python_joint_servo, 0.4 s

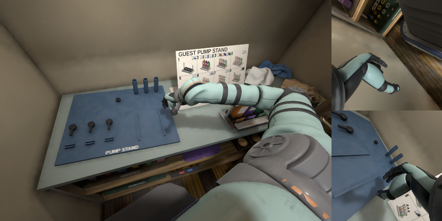R joints 27 75 -33 131 64 -79 80, 423 -278 923, 0 -1 -100, 100 9 0, 33, tips 12 17 105, 20 62 105, 5 62 106. L joints -37 9 -4 87 9 -43 3, 24 326 528, -48 23 -84, -86 5 50, 39, tips 13 -4 104, 12 -75 105, 6 -36 62. Torso joints 268. Base. Head -31 46. Camera 111 -43 1390, 52 -36 -78, -52 -85 5
right.servo_j([0.470, 1.312, -0.575, 2.290, 1.115, -1.387, 1.392])
right.gripper.move(0.033)
right.move_thumb(0.012, 0.017, 0.105)
right.move_index(0.020, 0.062, 0.105)
right.move_middle(0.005, 0.062, 0.106)
left.servo_j([-0.651, 0.150, -0.078, 1.520, 0.157, -0.747, 0.047])
left.gripper.move(0.039)
left.move_thumb(0.013, -0.004, 0.104)
left.move_index(0.012, -0.075, 0.105)
left.move_middle(0.006, -0.036, 0.062)
torso.move(0.268)
base.move(0.000, 0.000, 0.000)
head.move(-0.548, 0.803)

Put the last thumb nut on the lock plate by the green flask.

right.servo_j([0.480, 1.293, -0.586, 2.275, 1.112, -1.394, 1.388])
right.gripper.move(0.037)
right.move_thumb(0.012, 0.014, 0.105)
right.move_index(0.020, 0.064, 0.105)
right.move_middle(0.005, 0.064, 0.106)
left.servo_j([-0.645, 0.149, -0.078, 1.509, 0.156, -0.743, 0.046])
torso.move(0.269)
base.move(0.000, 0.000, 0.001)
